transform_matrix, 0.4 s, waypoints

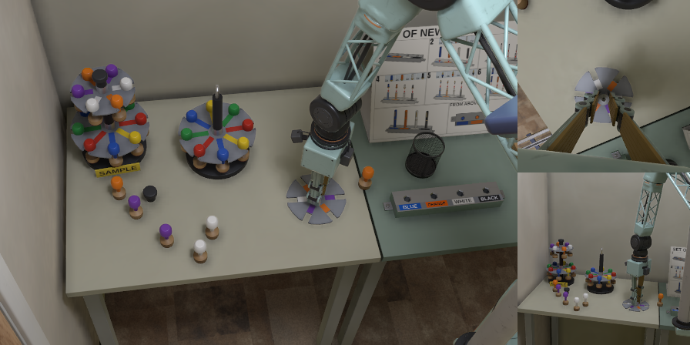R 497 402 812, 0 0 -100, 83 -56 0, 26. Camera -424 761 2296, 55 -12 -82, -15 -99 5
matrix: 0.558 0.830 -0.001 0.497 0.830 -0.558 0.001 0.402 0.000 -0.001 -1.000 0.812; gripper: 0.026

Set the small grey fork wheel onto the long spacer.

matrix: 0.565 0.825 -0.001 0.497 0.825 -0.565 0.001 0.402 0.000 -0.001 -1.000 0.819; gripper: 0.021
